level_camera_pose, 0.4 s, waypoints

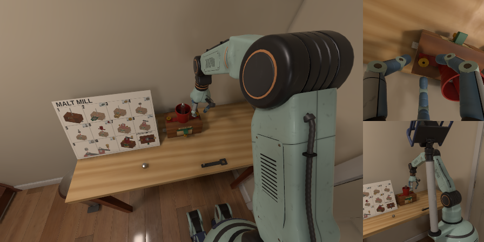R 89 514 494, 0 100 1, -100 0 3, 53, tips 0 -34 147, 30 17 147, -29 17 146. Base. Camera 1457, 0 77 63, 100 0 0
R522628373500600501400500503053t500500500i500500500m500500500 B500500500

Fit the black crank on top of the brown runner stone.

R527625365500600500424500565054i501501500
